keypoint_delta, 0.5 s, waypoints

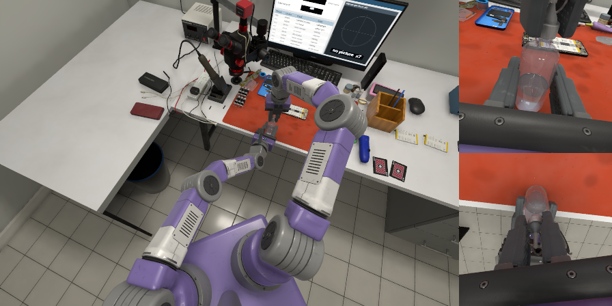R 191 767 596, 0 100 0, 100 0 -9, 18. L 192 832 594, 43 17 88, 90 0 -44, 38. Camera 885, 0 88 48, 100 0 0

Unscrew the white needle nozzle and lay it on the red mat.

R499489501518500498482500500 L500500500536500483464500518
